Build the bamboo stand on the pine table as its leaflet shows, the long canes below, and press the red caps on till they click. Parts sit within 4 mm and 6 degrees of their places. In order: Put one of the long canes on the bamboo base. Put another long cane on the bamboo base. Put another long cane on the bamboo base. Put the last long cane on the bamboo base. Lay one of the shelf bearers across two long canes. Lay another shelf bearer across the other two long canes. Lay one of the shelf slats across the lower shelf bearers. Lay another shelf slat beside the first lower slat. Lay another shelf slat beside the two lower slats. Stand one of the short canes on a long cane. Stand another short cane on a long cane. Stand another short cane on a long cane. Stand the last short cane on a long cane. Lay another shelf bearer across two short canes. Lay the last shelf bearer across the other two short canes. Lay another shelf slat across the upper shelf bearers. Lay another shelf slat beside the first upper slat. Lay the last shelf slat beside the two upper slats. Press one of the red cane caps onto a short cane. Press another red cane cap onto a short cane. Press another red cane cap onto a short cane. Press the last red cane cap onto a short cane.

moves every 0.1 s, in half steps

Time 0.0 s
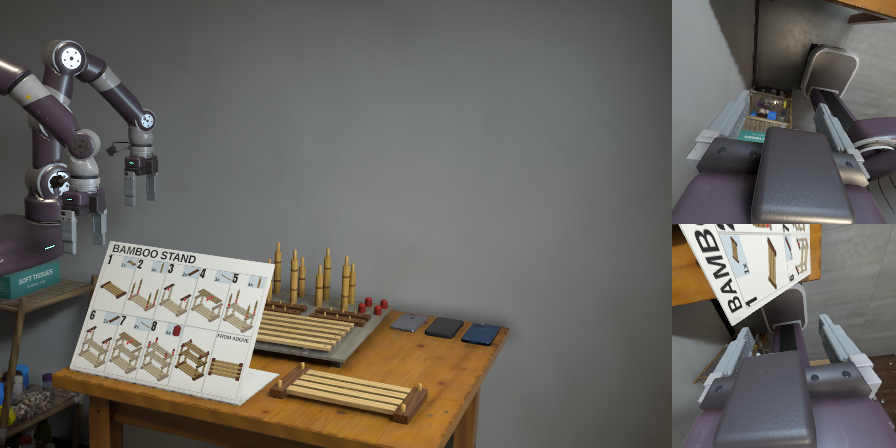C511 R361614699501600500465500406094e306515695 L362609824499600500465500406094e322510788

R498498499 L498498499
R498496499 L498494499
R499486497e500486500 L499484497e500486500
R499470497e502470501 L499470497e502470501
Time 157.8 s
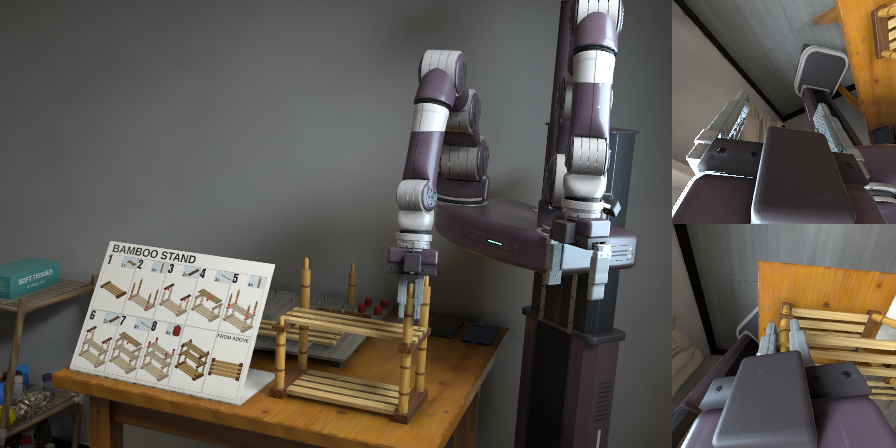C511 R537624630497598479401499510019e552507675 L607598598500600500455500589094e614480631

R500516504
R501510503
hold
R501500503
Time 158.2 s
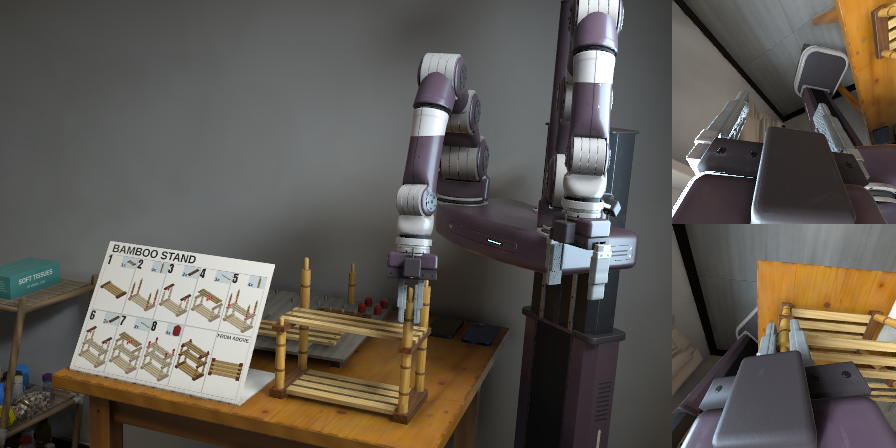C511 R537626630497598479401499510019e552509674 L607598598500600500455500589094e614480631

hold
hold
R501500503500500500521
hold
hold
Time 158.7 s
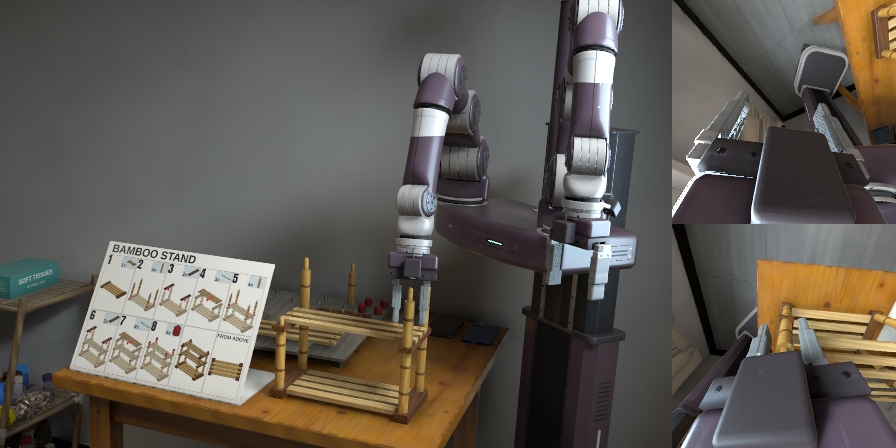C511 R537626630497598479401499510040e552509673 L607598598500600500455500589094e614480631

R499498502
R500490504
R501468509
R501444513
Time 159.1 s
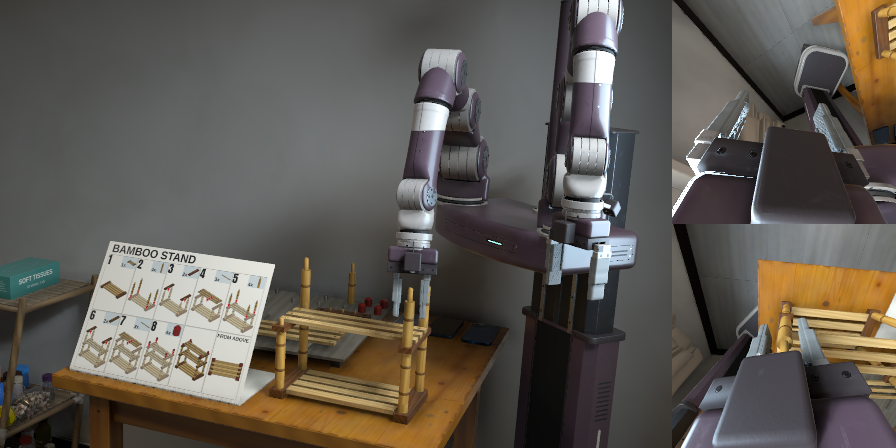C511 R537622631497598479401499510040e552507675 L607598598500600500455500589094e614480631

R503430516
R502430524501502498500
R494440538501508498500
R486456555500518500500
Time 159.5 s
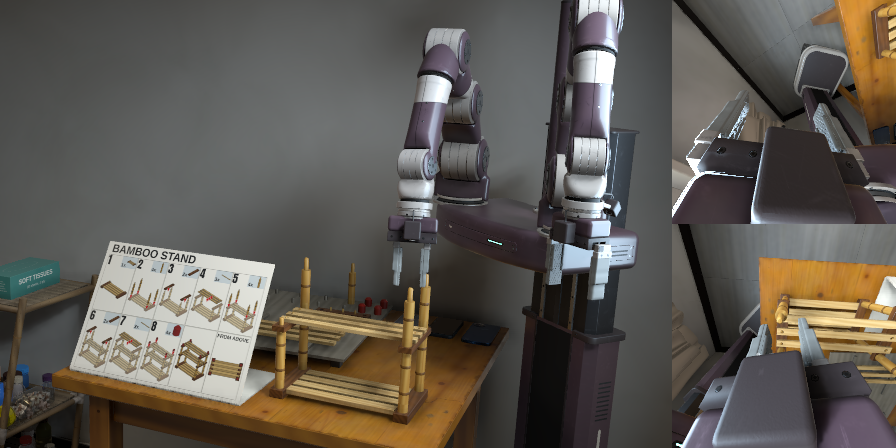C511 R537608637497598479401500514040e555496685 L607598598500600500455500589094e614480631

R476478576502528501500
R470494591502536501500
R467502599500538500500
R466504601500538500500
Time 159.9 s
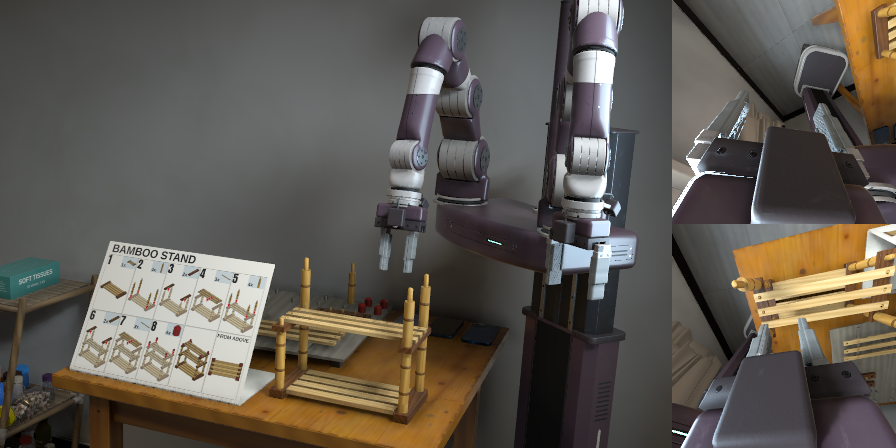C511 R531607656491598480408500539040e553490695 L607598598500600500455500589094e614480631

R465502600503540499500
R465502600503540499500
R466506601502540501500
R466506603502540501500e488496549 Le501500498
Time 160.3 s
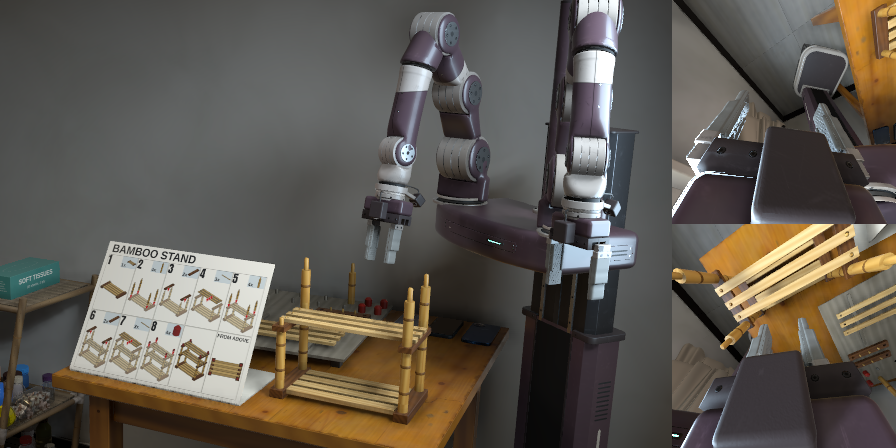C511 R524607676487598483423500564040e550487704 L607598598500600500455500589094e614480631

R466506603502538501500e488500553 Le501500498
R465508604502538501500e489502551 Le501500498
R464508606502540501500e487502551 Le500498496
R464508606500540500500e488504549 Le500498494
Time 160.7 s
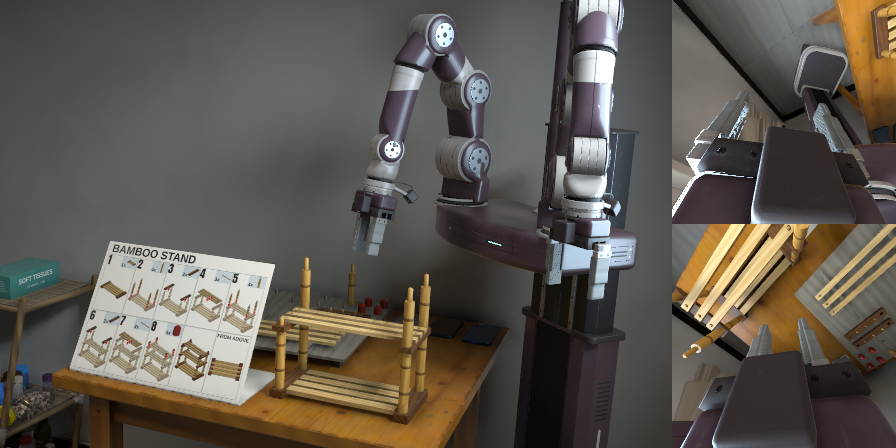C511 R516607697483598487444501583040e550487716 L607598598500600500455500589094e613479630

R467508605502540501500e487504546 Le500502504
R471510606504540501500e486506542 Le502504505
R473510605502540501500e485506541 Le501502503
R476510609502540501500e483506540 Le501498498
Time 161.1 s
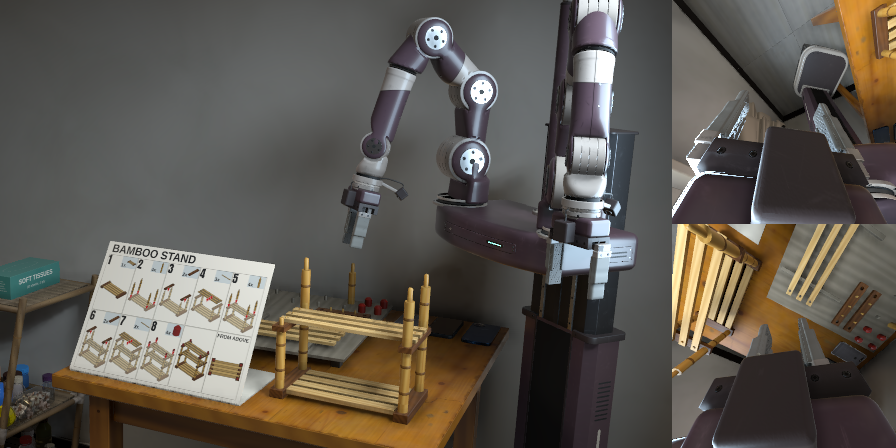C511 R510608718480598492471502596040e550489727 L607598598500600500455500589094e614479631

R481510608504540501500e485506541 Le500500496
R486508606504538501500e485506539
R491510608503538499500e485506541 Le502502501
R497512610503540499500
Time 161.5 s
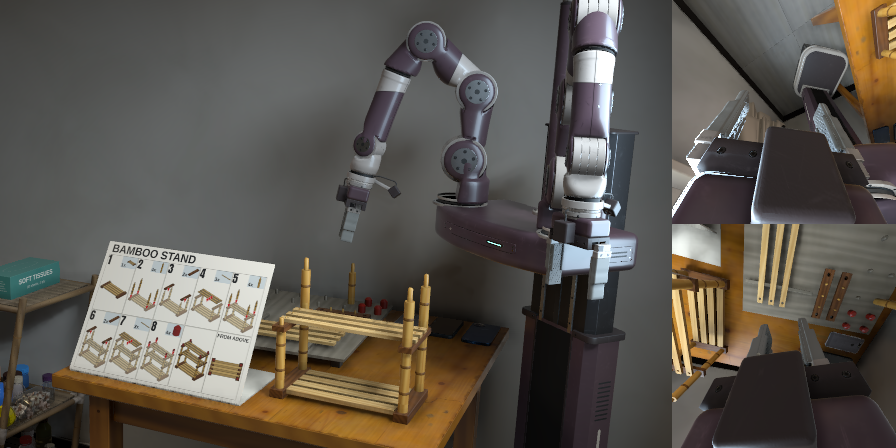C511 R507610741479598498498502600040e549490736 L607598598500600500455500589094e614479631

R498510613504540501500
R504510615504540500500
R508510614503540499500
R512512616503540499500
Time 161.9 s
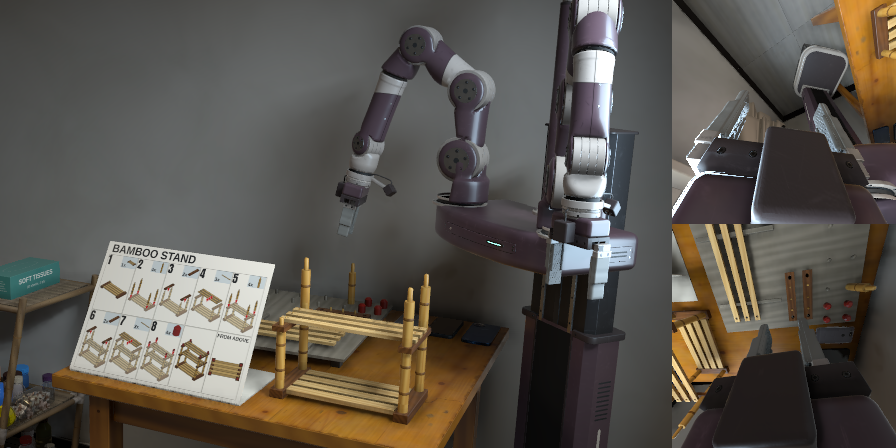C511 R508611765479598504527502596040e547493746 L607598598500600500455500589094e614479631

R517512615503540499500
R517512615503540499500
R517512615503540499500
R517516613503538499500
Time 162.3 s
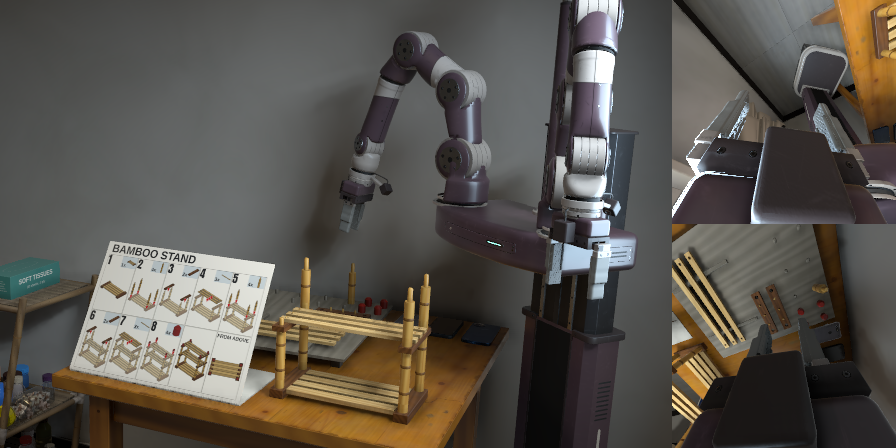C511 R510613786482598509551502586040e545495759 L607598598500600500455500589094e614479631

R517528609503538499500
R516544600504536500500
R512568581504528500500
R510584557503520499500
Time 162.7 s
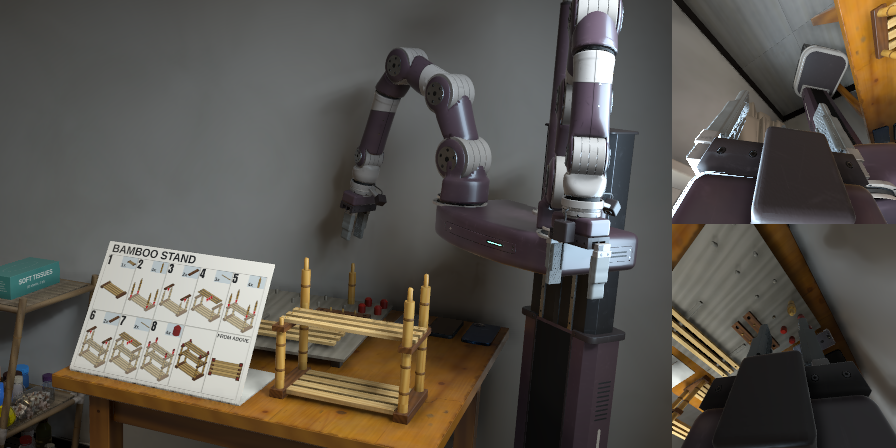C511 R514625808485598514571501570040e542505774 L607598599500600500455500589094e614479631

R506578530
R504560512502504501500
R503530503
hold
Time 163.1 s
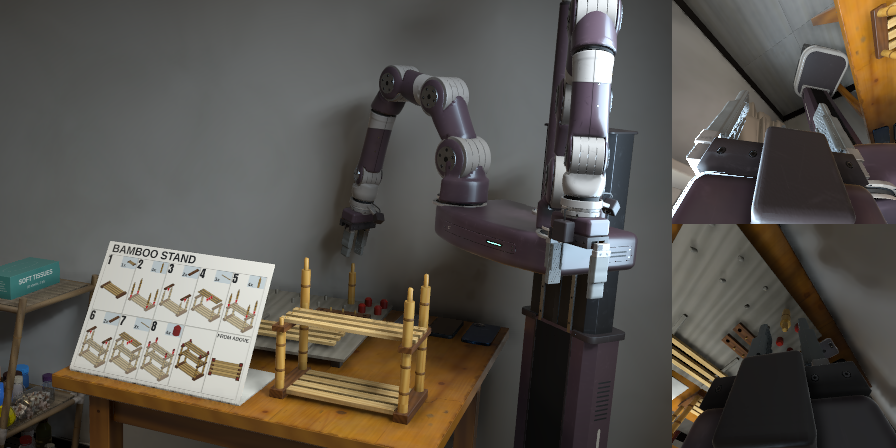C511 R514636811486598514573501568040e539516780 L607598599500600500455500589094e614479631

hold
hold
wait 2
R499500497
hold
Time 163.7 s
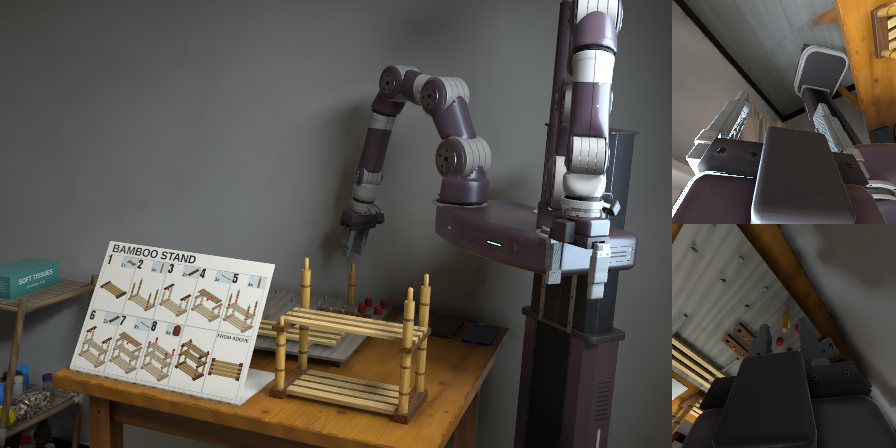C511 R514636811486598515573501568040e539516780 L607598599500600500455500589094e614479631

hold
R501504496503502499500
R501512496
R501518498
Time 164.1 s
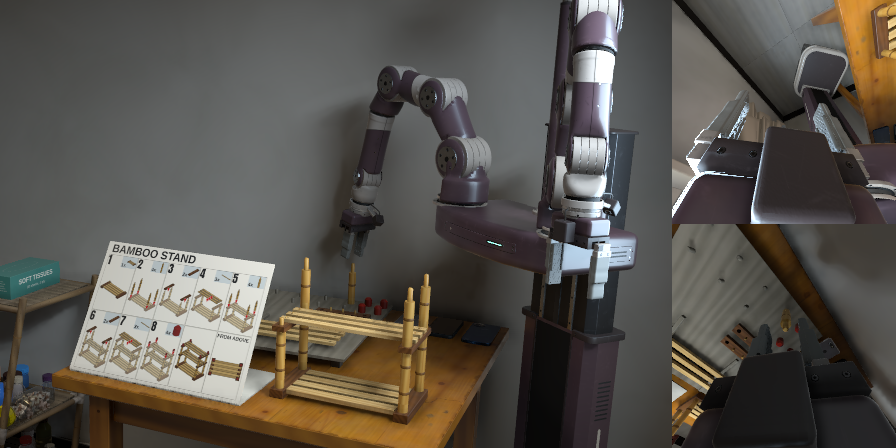C511 R514637811486598516574500567040e537516781 L607598599500600500455500589094e614479631

R500522500502500501500
R501534498
R501544498
R501550498
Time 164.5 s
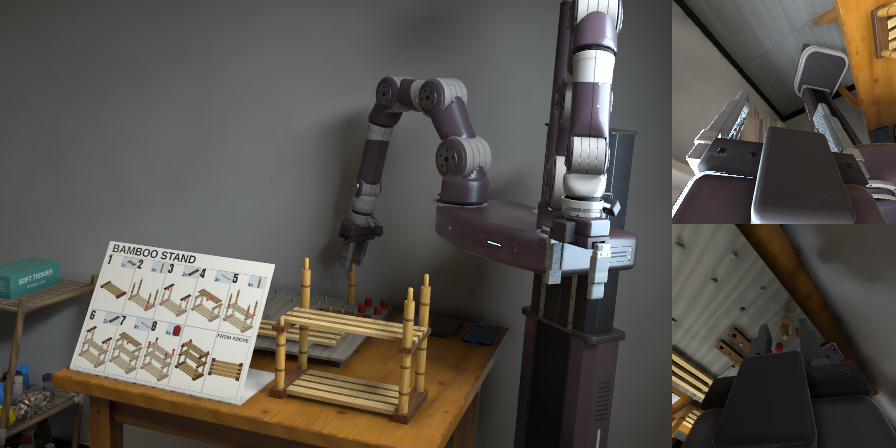C511 R514645811486598516574499567040e537524781 L607598598500600500455500589094e614479631

R500552500
R500554500
R501548498
R501532498
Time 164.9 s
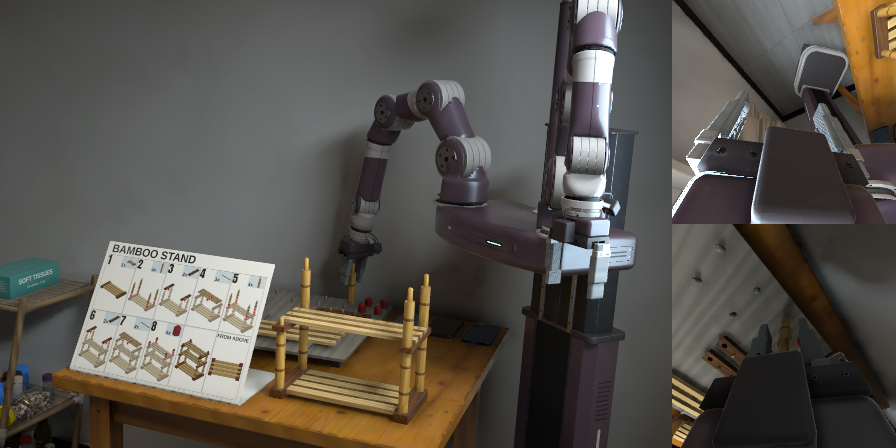C511 R514657811486598516574499567040e537535782 L607598599500600500455500589094e614479631

R500514500
R501504498
hold
hold
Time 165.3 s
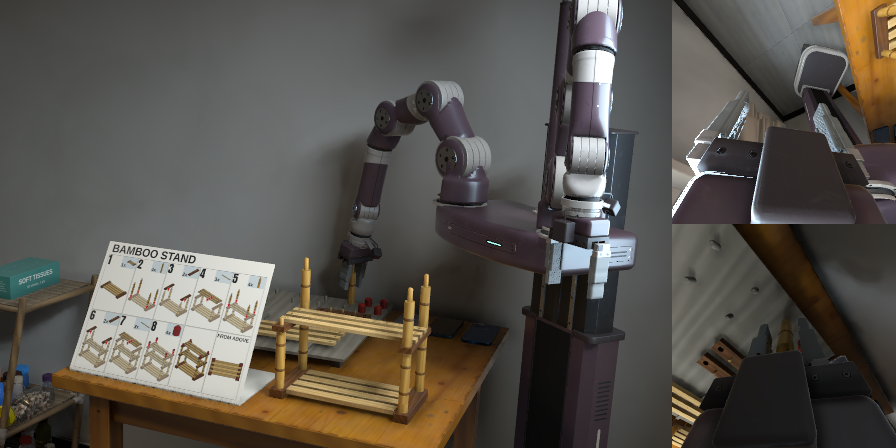C511 R514659811486598517574499567040e537538781 L607598599500600500455500589094e614479631

R500498500500500500460
hold
hold
hold
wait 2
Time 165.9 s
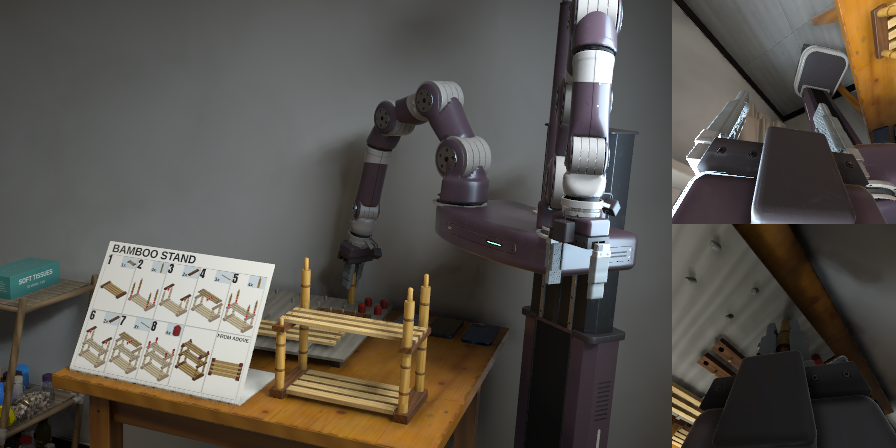C511 R514659811486598516574499567019e537538781 L607598599500600500455500589094e614479631

R501474498
R501446498
R501422498
R501408496
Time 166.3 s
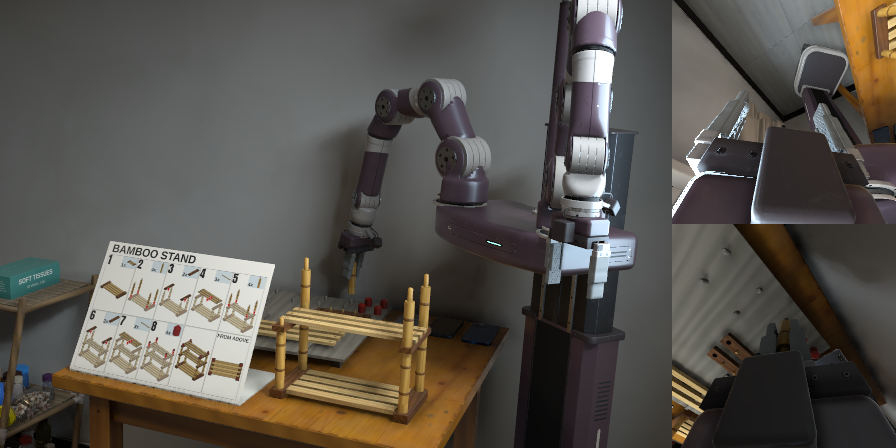C511 R514649811486598517574499567019e537528781 L607598599500600500455500589094e614479631

R502400490498498499500
R500402478498492499500
R495414451500484500500
R492428424500474500500
